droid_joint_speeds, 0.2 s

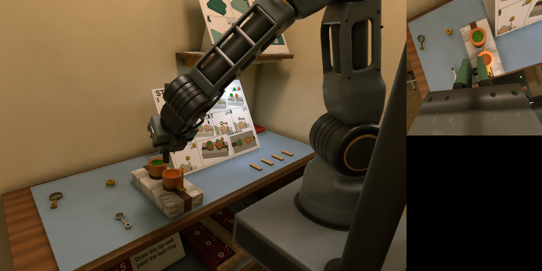R joints -55 7 129 118 -43 113, 373 251 1040, 66 -12 -75, -18 -98 0, 14. Torso joints 528. Base. Camera -129 553 1291, 71 -60 -36, -64 -77 3

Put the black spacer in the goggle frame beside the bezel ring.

[-0.01, 0.06, 0.02, -0.07, 0.03, 0.10, 0.91, 0.000, 0.000, 0.000, 0.00]
